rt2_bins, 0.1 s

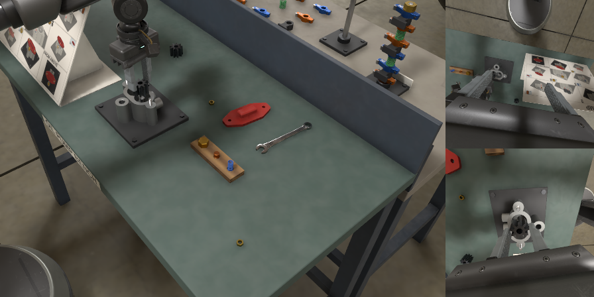R 601 -141 121, 0 -1 -100, -98 -21 0, 38. L 458 -8 367, 0 0 -100, 0 100 0, 110. Base. Camera 201 -953 803, 44 54 -72, 79 -62 2

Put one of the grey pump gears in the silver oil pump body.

0 128 128 125 128 128 128 190 128 128 128 128 128 128 0 128 128 128
